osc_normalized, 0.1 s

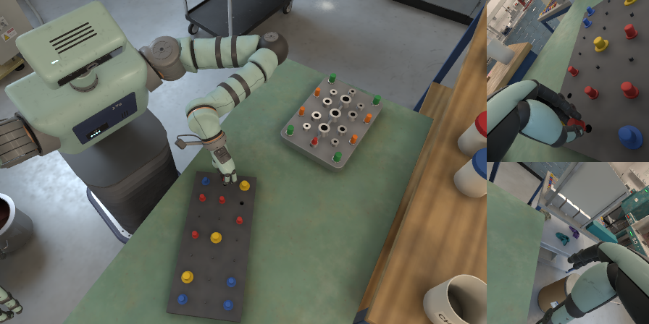R 508 -324 334, 0 0 -100, 98 -21 0, 81, tips 13 -10 103, 18 89 104, 3 90 105. L 481 148 55, 0 0 -100, -100 4 0, 5, tips 13 -30 104, 20 -47 106, 5 -48 105. Base. Camera 845 -125 908, -37 35 -86, 68 74 1

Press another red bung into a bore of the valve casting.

[0.000, 0.000, 0.000, 0.000, 0.000, 0.000, -1.00, 0.000, 0.000, 0.000, 0.000, 0.000, 0.000, 0.000, 0.000, 0.000, 0.007, 0.070, 0.110, 0.001, -0.001, 0.065, 1.00, 0.000, 0.000, 0.000, 0.000, 0.000, 0.000, 0.000, 0.000, 0.000, 0.000, 0.000, 0.000]
